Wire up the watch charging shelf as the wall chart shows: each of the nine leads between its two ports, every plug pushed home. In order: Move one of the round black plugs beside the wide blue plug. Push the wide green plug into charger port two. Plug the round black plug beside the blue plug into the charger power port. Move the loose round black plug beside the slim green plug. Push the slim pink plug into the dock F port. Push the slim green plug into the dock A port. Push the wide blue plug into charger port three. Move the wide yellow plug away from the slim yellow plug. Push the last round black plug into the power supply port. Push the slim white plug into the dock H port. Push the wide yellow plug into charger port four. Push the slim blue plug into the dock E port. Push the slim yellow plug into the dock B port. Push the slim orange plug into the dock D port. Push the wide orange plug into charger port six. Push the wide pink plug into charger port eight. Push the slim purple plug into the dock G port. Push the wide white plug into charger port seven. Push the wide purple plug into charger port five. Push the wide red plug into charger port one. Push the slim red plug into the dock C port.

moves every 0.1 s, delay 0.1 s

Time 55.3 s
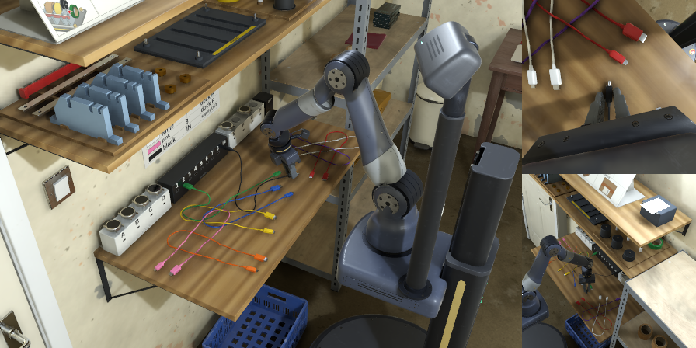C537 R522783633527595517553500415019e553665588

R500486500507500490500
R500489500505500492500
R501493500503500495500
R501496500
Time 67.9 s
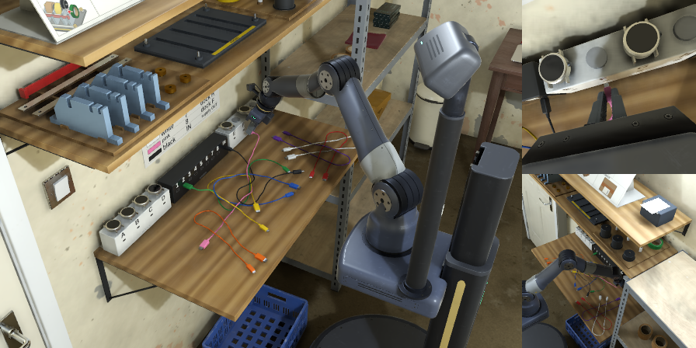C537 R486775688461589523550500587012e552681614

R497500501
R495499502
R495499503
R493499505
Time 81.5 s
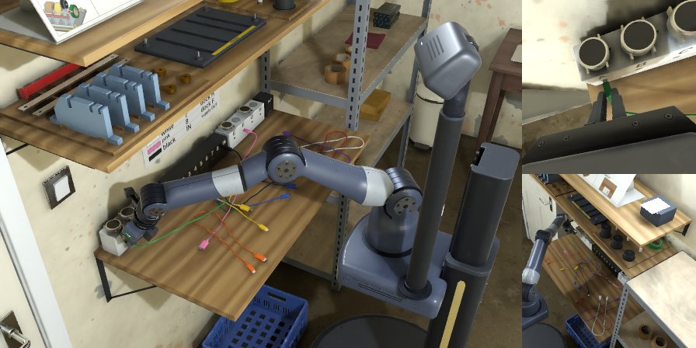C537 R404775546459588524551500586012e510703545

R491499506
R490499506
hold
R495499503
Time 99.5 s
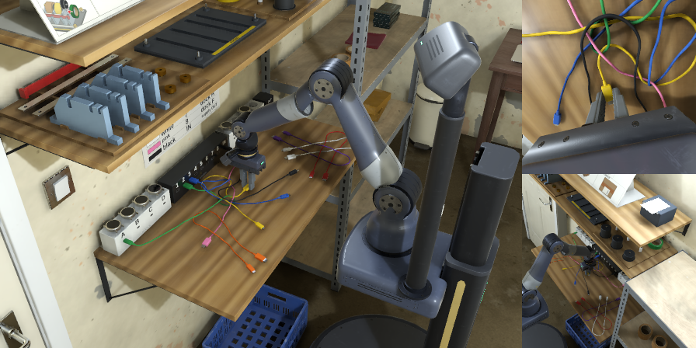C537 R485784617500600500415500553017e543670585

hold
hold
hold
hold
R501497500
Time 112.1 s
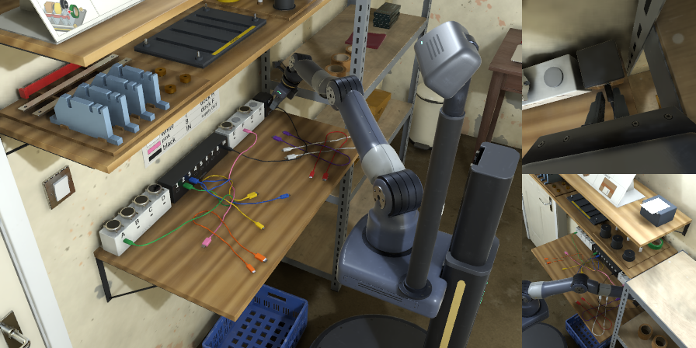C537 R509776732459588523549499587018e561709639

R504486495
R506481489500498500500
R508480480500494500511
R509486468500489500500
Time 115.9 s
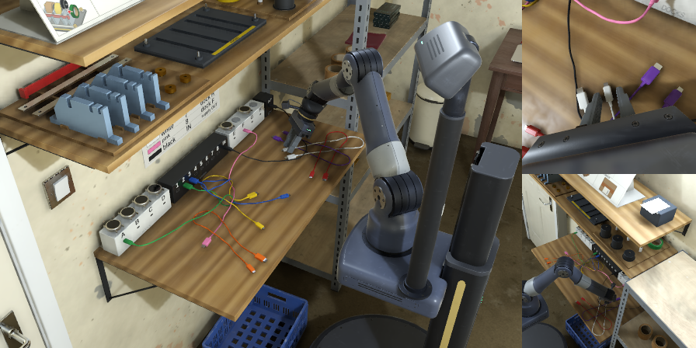C537 R520784672455588487472500596029e568677618

hold
hold
hold
hold
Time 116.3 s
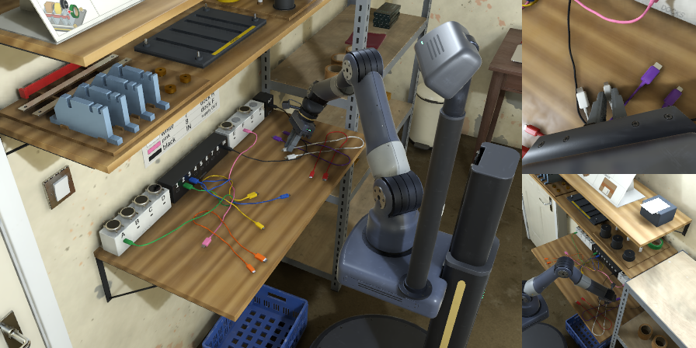C537 R520784672455588487472500596012e568677618

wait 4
R500496499
R500488499
R499476503500502500500
R498470508500505500500
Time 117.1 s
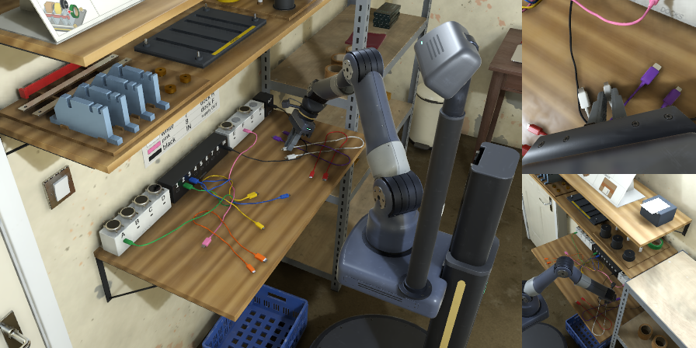C537 R520782672455588487472500596012e569676617

R494474519500511500500
R490482531500518500500
R486492544500526500500
R483497552500531500500
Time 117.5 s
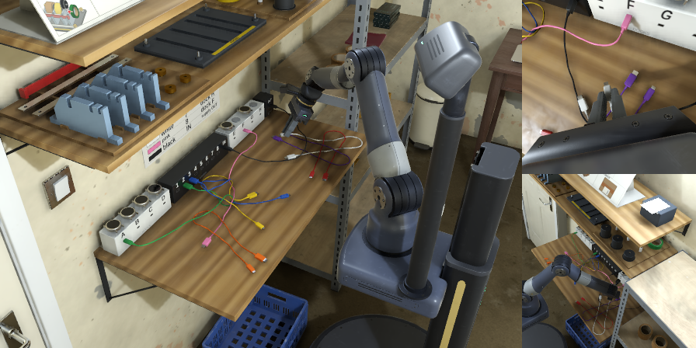C537 R517772680454588494488500599012e569675616

R482499555500533501500
R483500552501531501500
R484504543501525500500
R484508533501518500500
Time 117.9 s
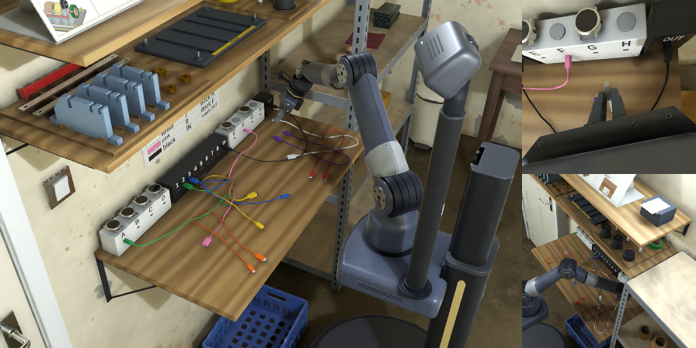C537 R510771703455588514533501594012e565683623

R487509521501511500500
R490508511
R493504505
R495501502
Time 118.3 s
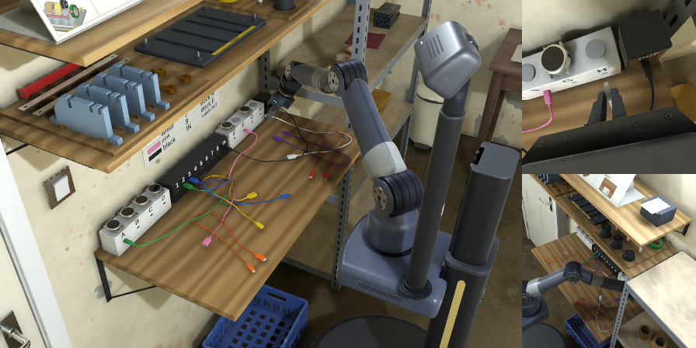C537 R505775713459588523549501587012e560691628

R498499501
R499499500
hold
hold
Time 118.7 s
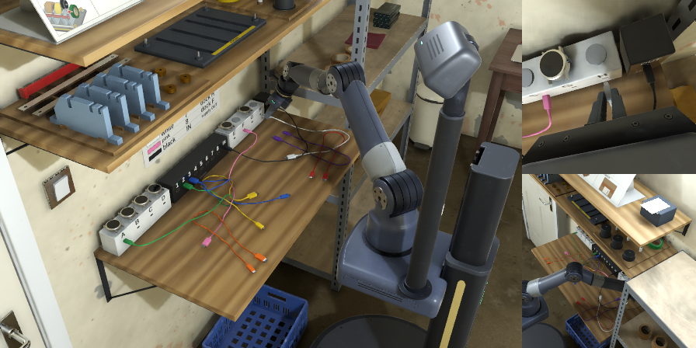C537 R503776714459588523549500587012e559692628

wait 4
R501499498
hold
hold
hold
R500499501
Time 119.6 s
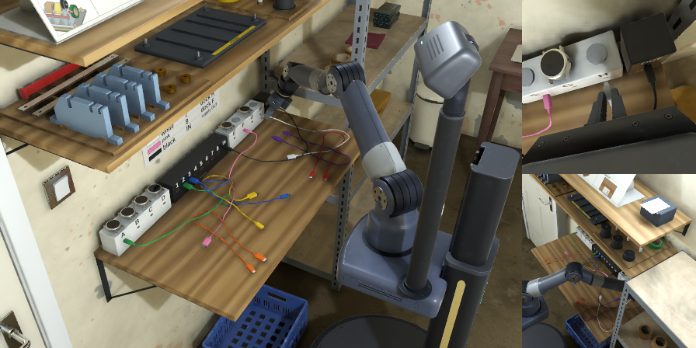C537 R503776714459588523549500587012e559692628

R499499501501501501500
R499499501
R499498500
R497499501
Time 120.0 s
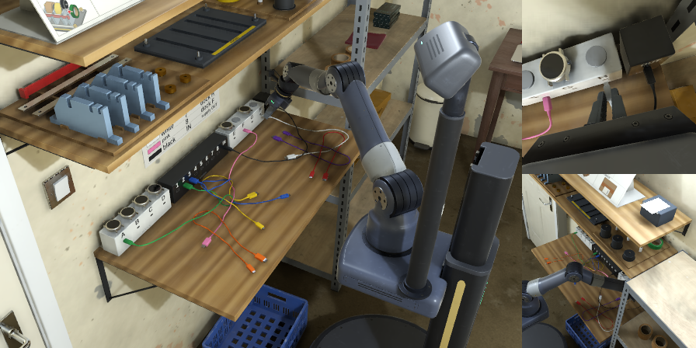C537 R502775715458588524550500587012e559692628

R495499502
R494499503
R493499504
R492499504
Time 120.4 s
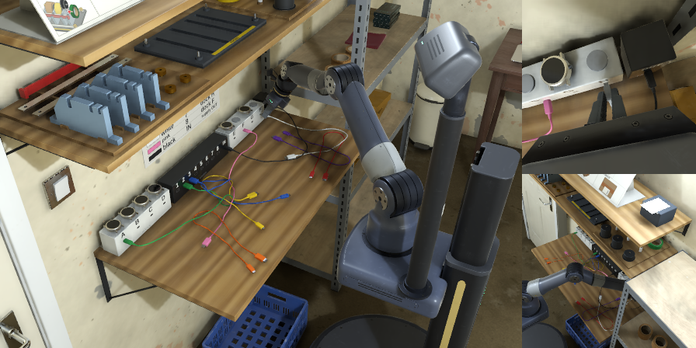C537 R501775715459588523550500587012e558694629

R490499505
hold
R494499502
R499499500
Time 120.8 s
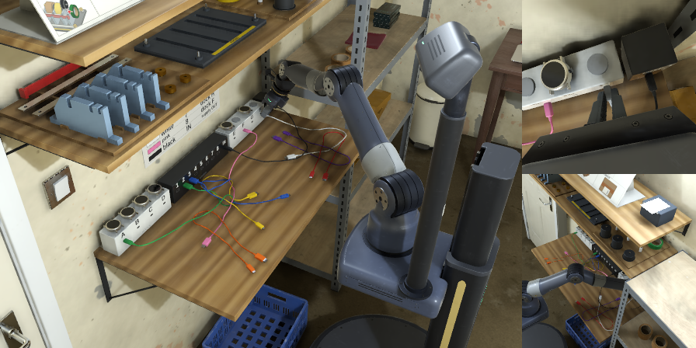C537 R500775716460589523550500587012e557696630

R503499498
R503499497
R503499497
hold
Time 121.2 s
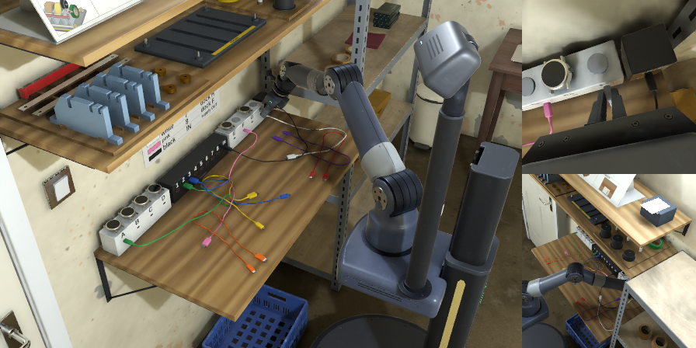C537 R500775716458588525550500587012e558694629

hold
R499499499
R496499501
R493499503
R491499504
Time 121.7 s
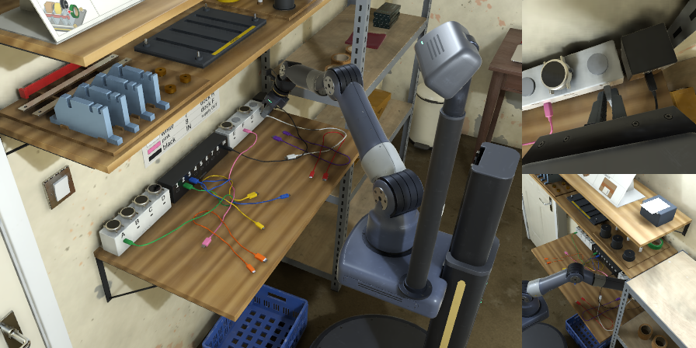C537 R500775716459588523550500587012e557695629

R491499505
hold
R491500505502500502500
hold
R492500504
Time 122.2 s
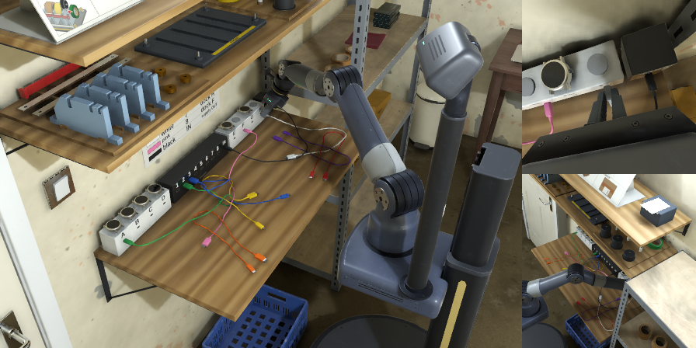C537 R500775716460589522550500587012e557696630

R496500501
R501500498
R502500497
hold
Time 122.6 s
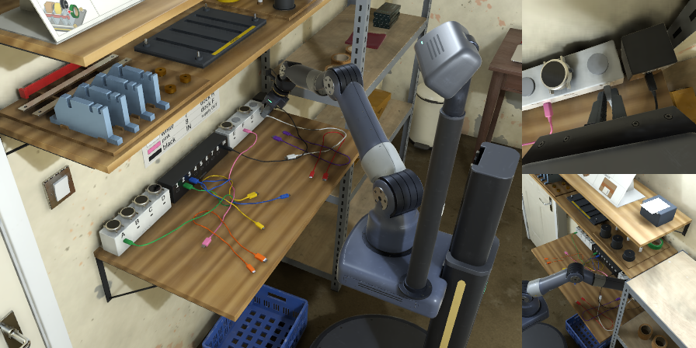C537 R500775716459588524550500587012e557695629

R501499498
hold
R501499498500500500510
R502499498500500500507
hold
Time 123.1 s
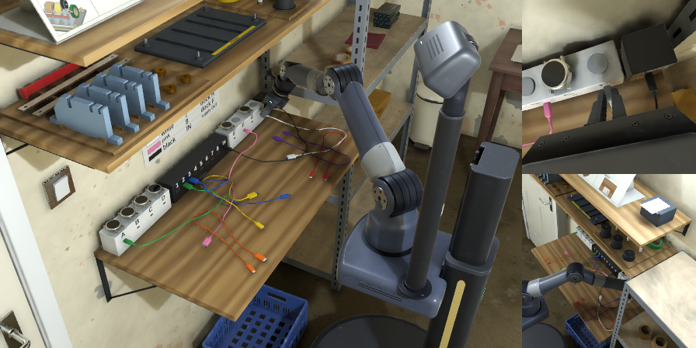C537 R500776716459588524550500587016e557694629

R501499499
R501498499
R502494498
R503487497
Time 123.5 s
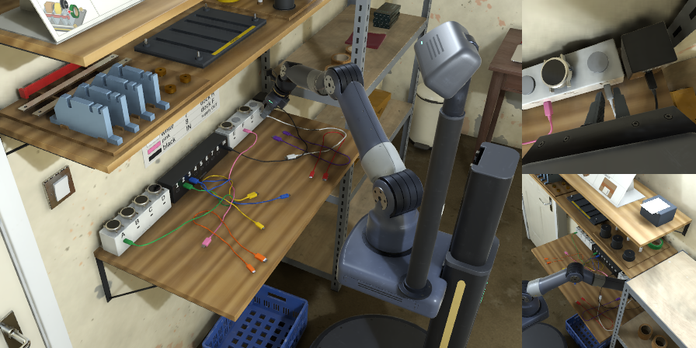C537 R500775716459588524550500587019e558694629

R504479493500502500500
R505475488500504500514
R502479477500510500500
R499488465500517500500
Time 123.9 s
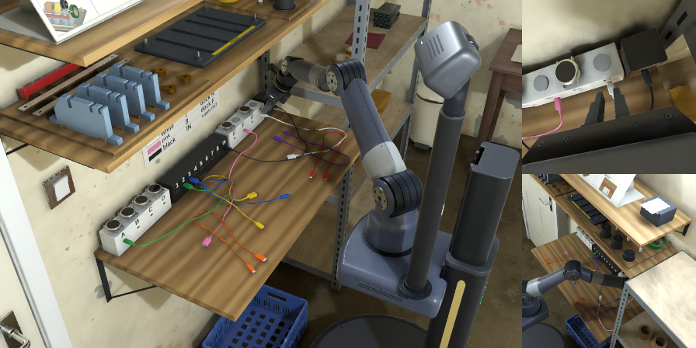C537 R502768713459588525552500585021e559688625

R495495453500524500500
R494499446500529500500
R493500445500530500500
R494500446499530500500
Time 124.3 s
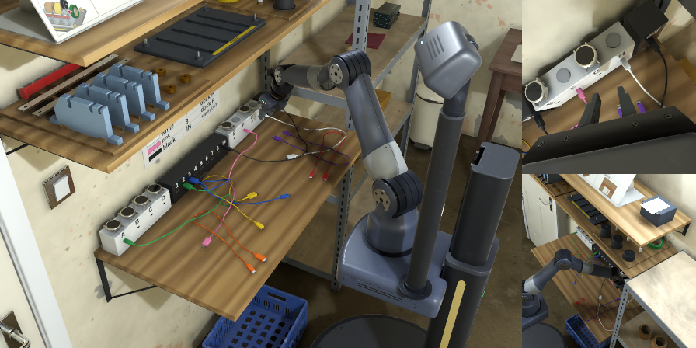C537 R500765695470588538577500563033e558674609

R494499446499530500500
R494499445500531500500
R493500443500532500500
R493500443499532501500
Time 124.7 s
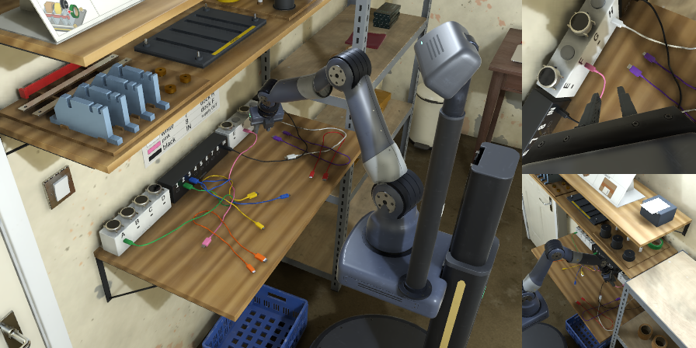C537 R497765671489588547597500524033e554667594

R493500442499532501500
R494500441499532500500
R493500442499532500500
R493500442499533500500
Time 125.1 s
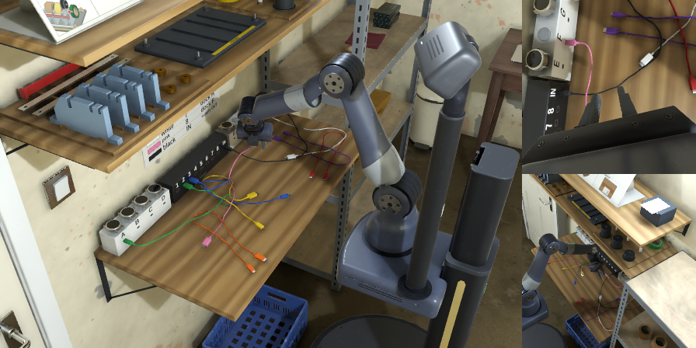C537 R493765646510588547597500478033e548666583

R493501441499533500500
R493501442499532500500
R494504448499529501500
R495509457499524501500
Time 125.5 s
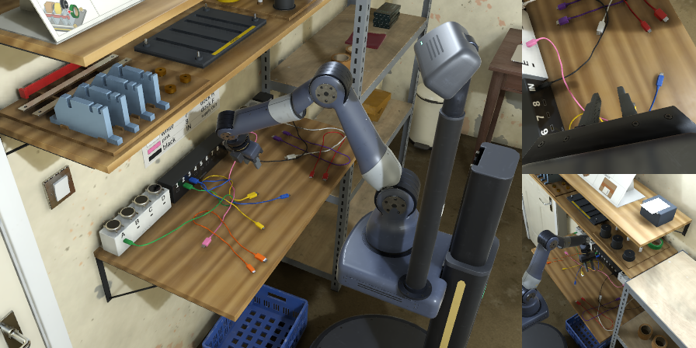C537 R490765621530588537576501436033e541669576

R497517470499517500500
R498525483499509500500
R500524493499504500500
R501516498
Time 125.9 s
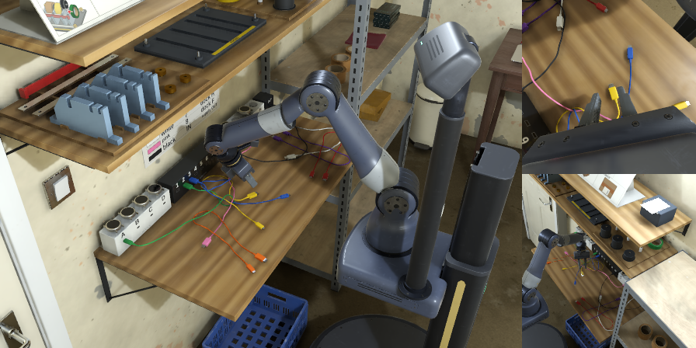C537 R488772607538588528558501418033e534673573

R501508500
hold
hold
hold
